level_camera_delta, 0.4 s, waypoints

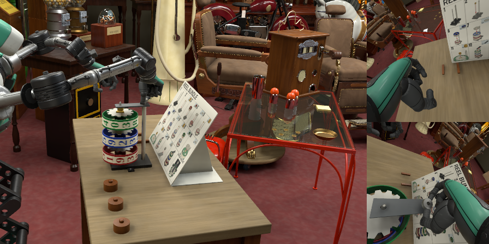R -112 496 1499, -5 100 4, 24 -3 97, 9, tips 17 29 106, 18 63 108, 7 45 62, -10 43 56, -22 42 51. L -293 525 1708, 12 99 -13, -75 0 -66, 18, tips 17 -23 107, 17 -70 108, 6 -43 74, -10 -41 66, -21 -39 59. Base. Camera 736, 2 35 94, 100 -5 0

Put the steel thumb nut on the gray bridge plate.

R499499500500510500491t500505497i501491496m500500500r500499500l500500500 L500500500500500500501t501501500i500500500m500500500r500500500l500500500
